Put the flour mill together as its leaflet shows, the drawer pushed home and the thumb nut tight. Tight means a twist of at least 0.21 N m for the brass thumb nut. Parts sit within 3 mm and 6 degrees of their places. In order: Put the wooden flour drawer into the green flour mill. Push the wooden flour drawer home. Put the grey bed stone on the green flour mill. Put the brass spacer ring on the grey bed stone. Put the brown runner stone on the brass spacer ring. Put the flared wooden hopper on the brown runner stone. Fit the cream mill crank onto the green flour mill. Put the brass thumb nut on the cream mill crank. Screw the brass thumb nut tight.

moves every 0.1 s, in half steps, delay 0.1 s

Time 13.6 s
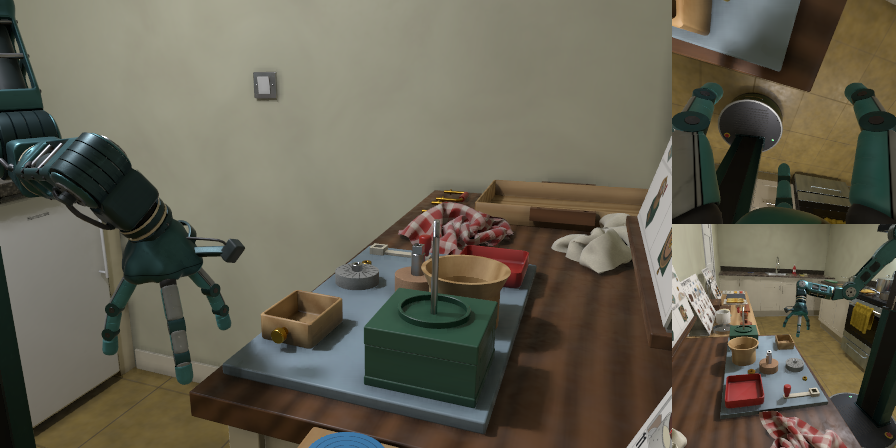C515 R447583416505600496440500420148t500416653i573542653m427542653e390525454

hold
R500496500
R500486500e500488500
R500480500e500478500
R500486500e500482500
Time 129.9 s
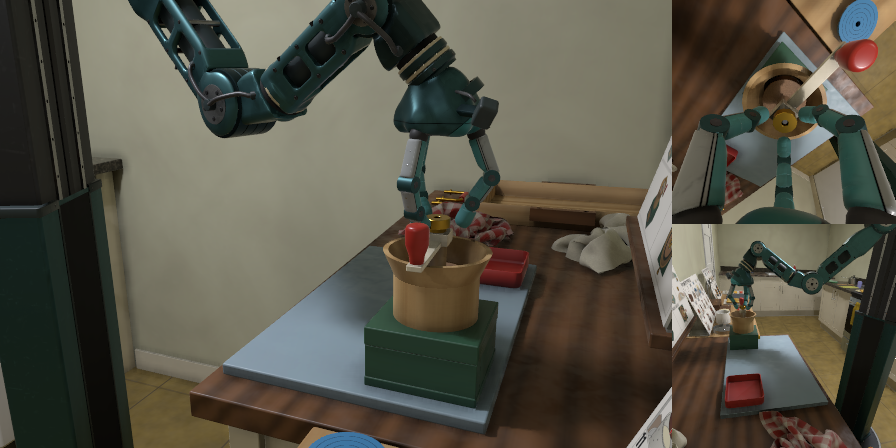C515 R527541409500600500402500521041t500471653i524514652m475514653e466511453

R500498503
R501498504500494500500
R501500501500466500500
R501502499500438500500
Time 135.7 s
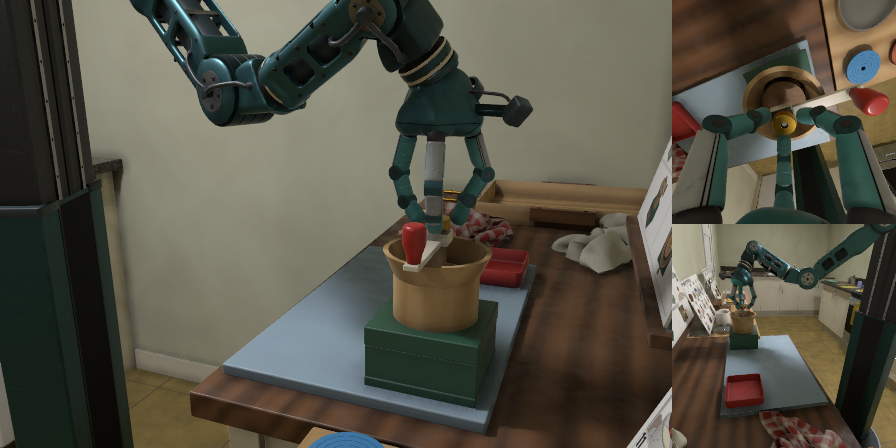C515 R527541409500600500404500474033t500475652i522512652m479512653e467507448

Rt500505500i496498500m505497500
Rt500505500i499499500m505497500
Rt500505498i493496497m508495496
Rt500515492i479488488m521488487
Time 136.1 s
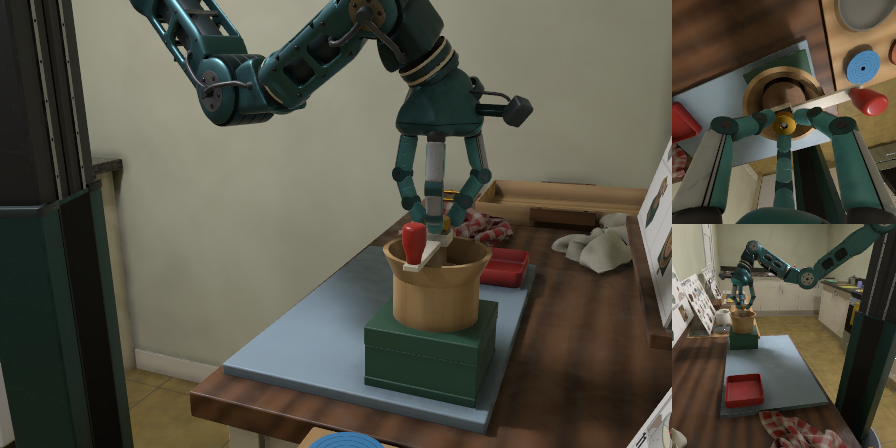C515 R527541409500600500403500474026t500479653i519511653m482510654e467507448

Rt500525485i468482477m532482476
Rt500527484i467481475m533481474
R500498500500504500500
R500498500500526500500i468482476
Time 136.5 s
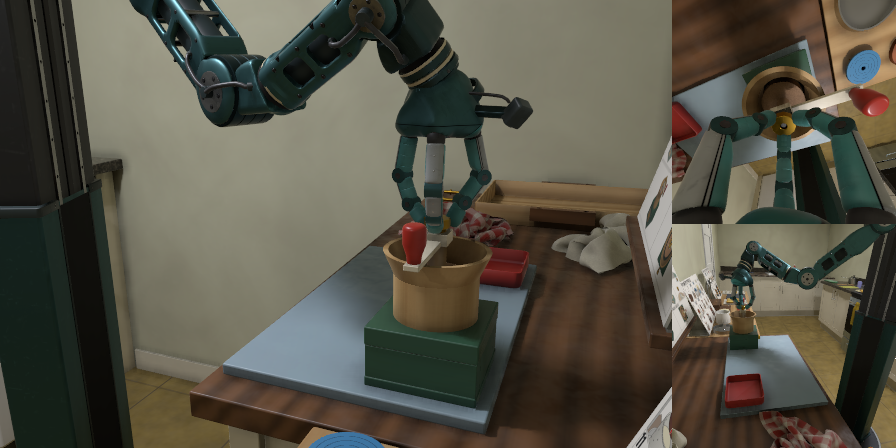C515 R527541408500600500403500474022t500481652i517510651m484509652e467507448

R501498501500552500500
R501498501499564501500i469482477
R501498499497568500500
R503498497499570499500
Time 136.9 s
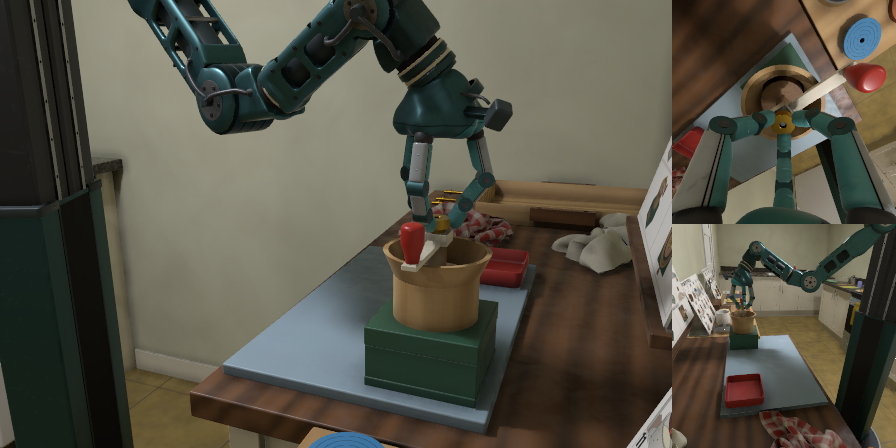C515 R527541409500600500400500509021t500479652i516509651m485509652e466510451

R503498497499566499500t500528484i470482478m531482476
R502498496499544501500
hold
R496498498500506500500t500524486i467480476
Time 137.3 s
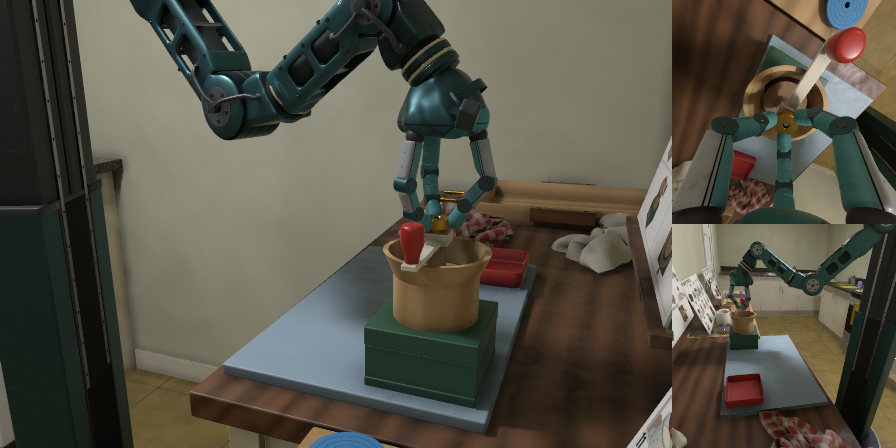C515 R528541409500600500410500543021t500482651i519511652m485508651e467512455

hold
Rt500518490i474484484m524486484
Rt500507497i490494496m509495496
Rt500499500i500500501m499500500
Rt500499500i501500500
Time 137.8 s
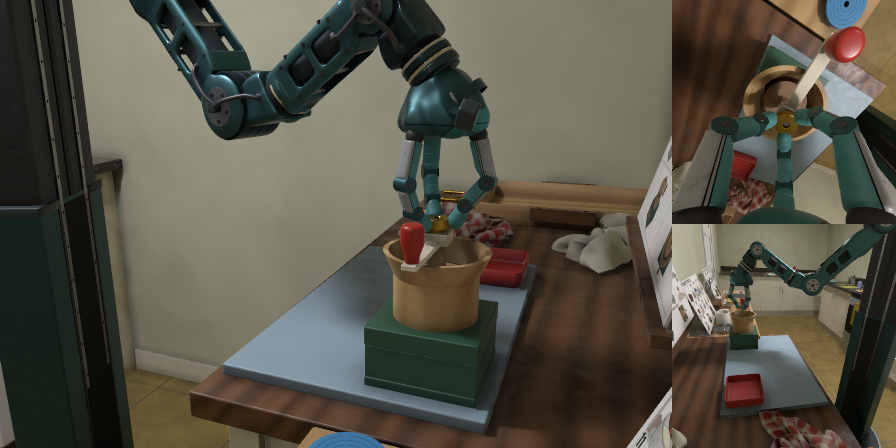C515 R528541409500600500410500544022t500482651i520511652m485509652e467512455

Rt500499500i501501500m499501500
Rt500499499i502501499m499501499
Rt500495499i504503499m494503499
Rt500491500i505503500m491505500
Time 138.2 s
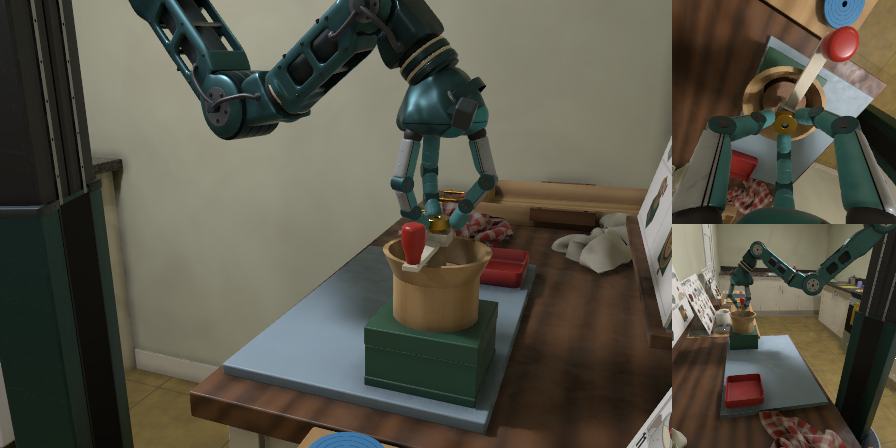C515 R528541409500600500411500545028t500478652i521512653m482510652e467512455

Rt500491500
R500500500t500496501
R500498500
R500484500
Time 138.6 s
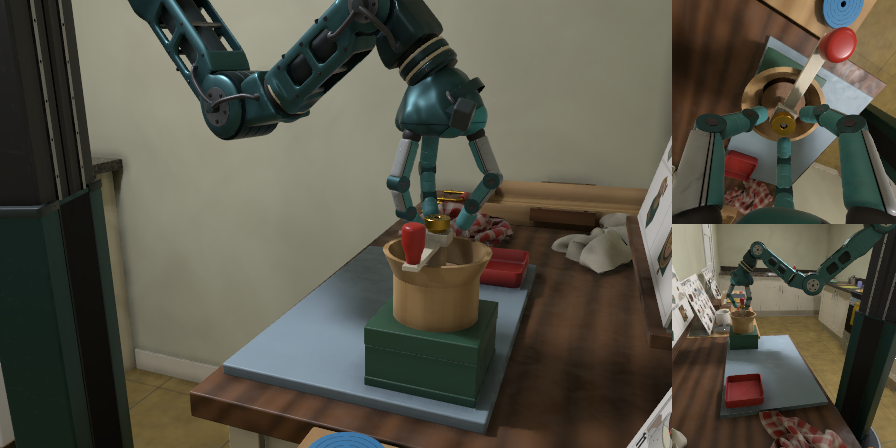C515 R527541408500600500411500545043t500469652i526515652m474515652e467512455

R497468500499500499500
R484454500493500493500
R467452502487500485500
R454466503483500478500
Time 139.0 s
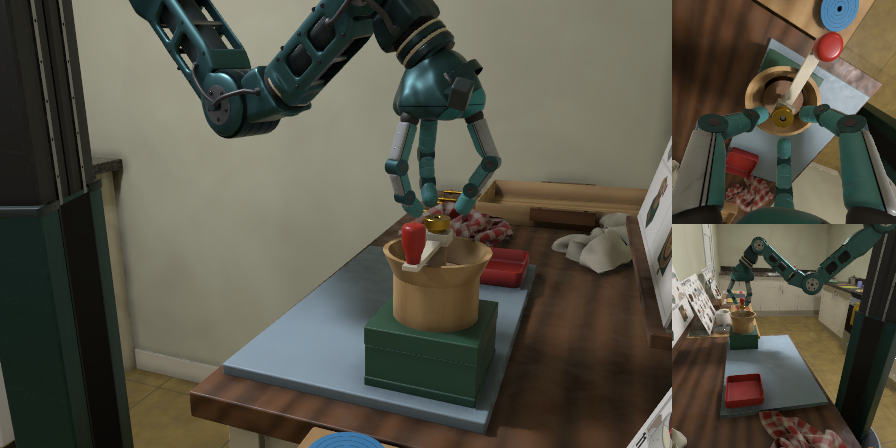C515 R526535408503600498411503545044t500470652i526515652m473515652e466512455

R450484504480500475500
R450494501477500475500
R453498501477500475500
R456500502479500473500
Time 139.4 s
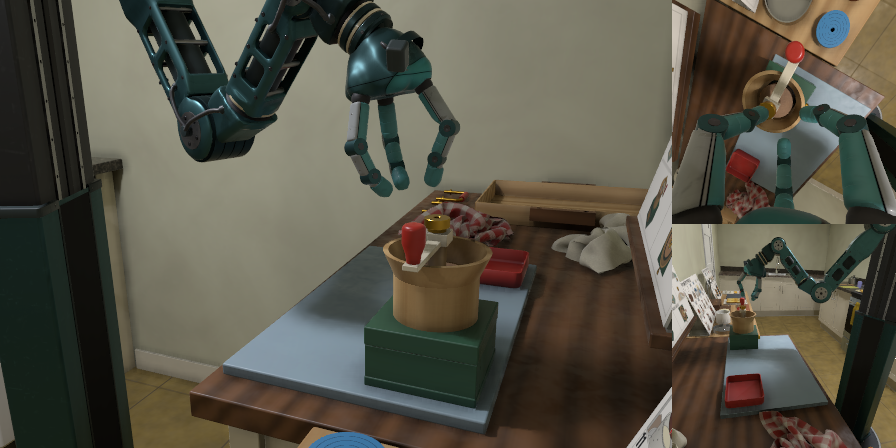C515 R517530408520596483413526543044t500470652i526515652m473515652e455522461

R453502501479500473500
R450502501477500475500
R449502503479500476500
R454502503484500479500
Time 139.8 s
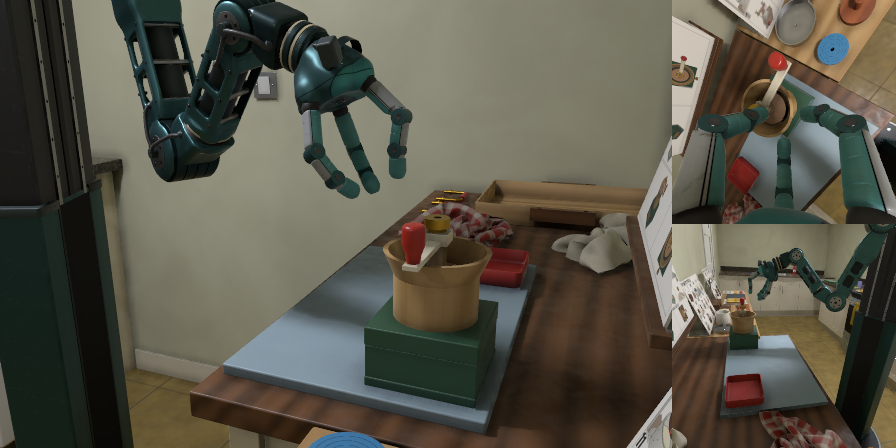C515 R507529408538587468421549537044t500470652i526515652m473515652e439530472

R463502501490500485500
R480502499495500494500
hold
hold
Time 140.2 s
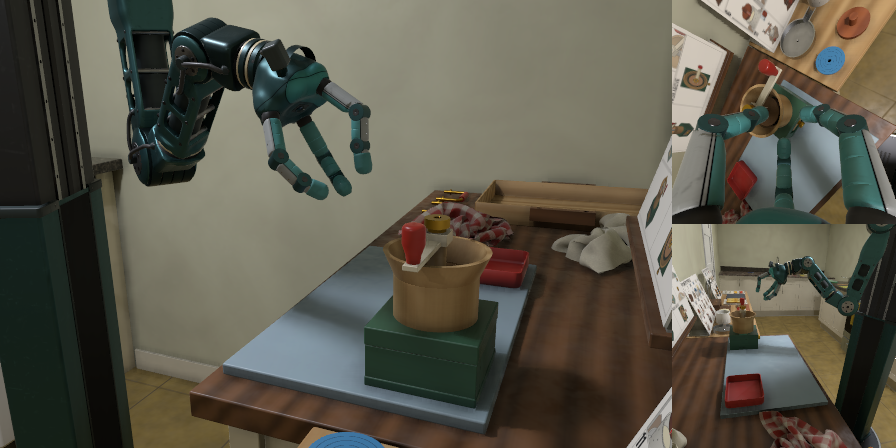C515 R500529408548579461427560532044t500470652i526515652m473515652e431533481

R501500501500500500500
hold
R499500501
hold
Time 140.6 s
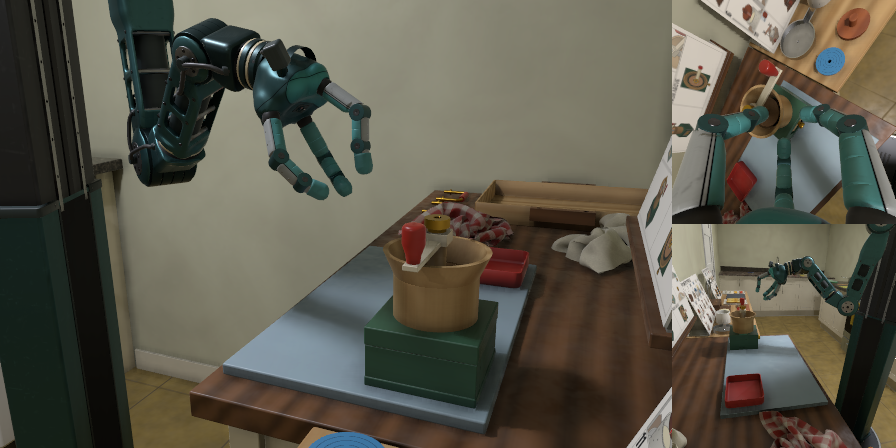C515 R500529408548579461427560532044t500470652i526515652m473515652e430533481

hold
hold
hold
hold
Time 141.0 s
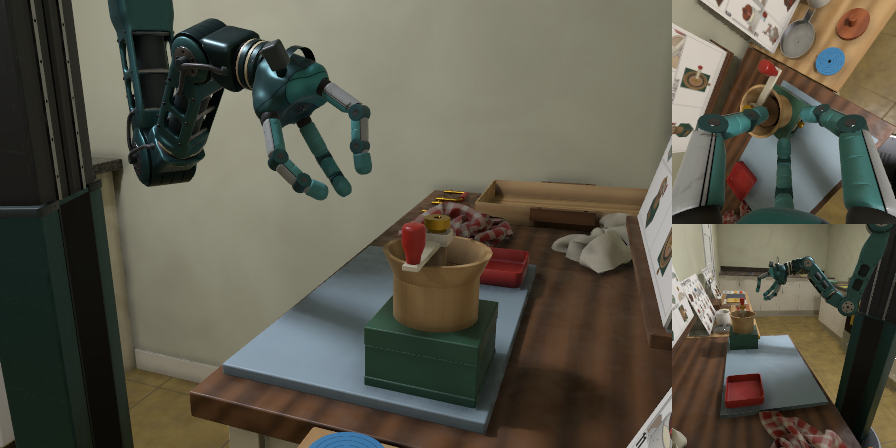C515 R500529408548579461427560532044t500470652i526515652m473515652e430533481

hold
hold
hold
hold
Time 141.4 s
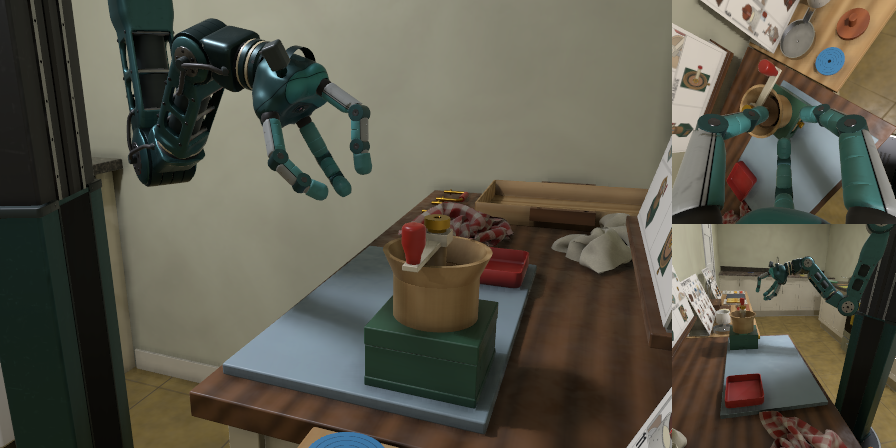C515 R500529408548579461427560532044t500470652i526515652m473515652e430533481

hold
hold
hold
hold
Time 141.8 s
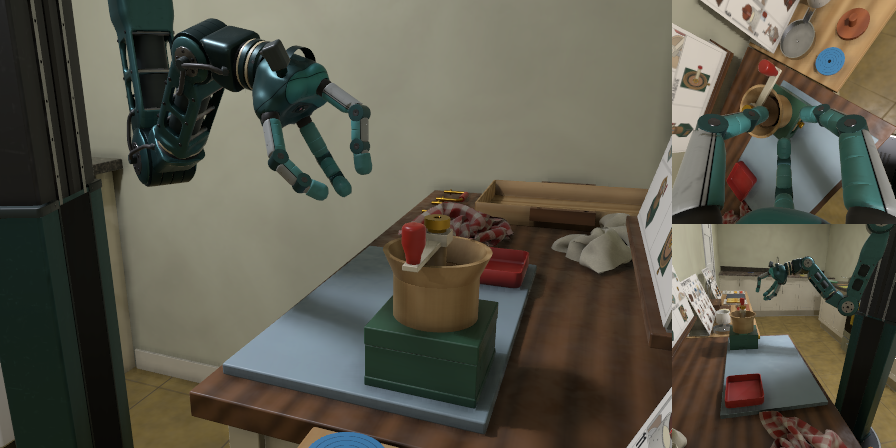C515 R500529408548579461427560532044t500470652i526515652m473515652e430533481

done
